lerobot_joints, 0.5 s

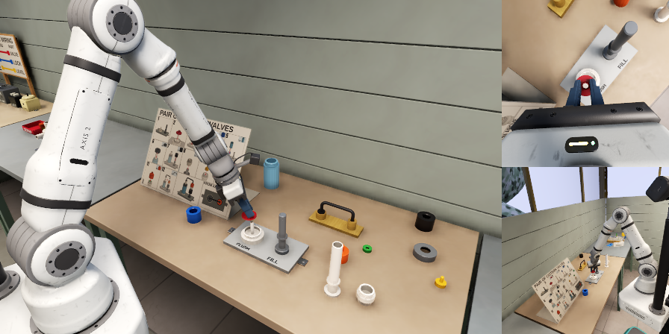R joints -16 24 129 -61 18 -81, 524 75 107, 37 -17 -91, -43 -90 -1, 16. Torso joints 541. Base. Camera 109 -597 679, 47 74 -48, 84 -55 -3
{"j1.pos": -16.5, "j2.pos": 23.5, "j3.pos": 129.2, "j4.pos": -60.8, "j5.pos": 17.8, "j6.pos": -81.0, "grip.pos": 15, "t1.pos": 541.5, "forward.pos": 0.0, "left.pos": 0.0, "turn_left.pos": 0.0}

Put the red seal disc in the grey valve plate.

{"j1.pos": -15.6, "j2.pos": 24.6, "j3.pos": 128.7, "j4.pos": -64.1, "j5.pos": 17.9, "j6.pos": -77.0, "grip.pos": 13, "t1.pos": 541.4, "forward.pos": 0.0, "left.pos": 0.0, "turn_left.pos": 0.0}
